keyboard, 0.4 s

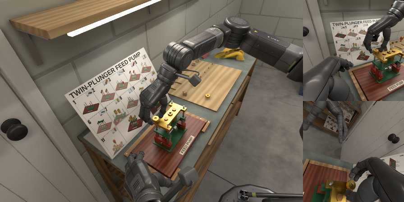R -21 444 420, 0 100 0, -85 0 -52, 28, tips 15 25 124, 24 68 125, 6 68 125, -10 40 66, -22 39 59. L -27 457 241, 29 79 54, 73 18 -66, 96, tips 15 12 123, 21 -106 124, 4 -106 125, -13 -107 122, -28 -104 102. Base. Camera 610, -5 65 75, 100 8 0

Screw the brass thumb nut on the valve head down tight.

R> f1 w1 q41 x1
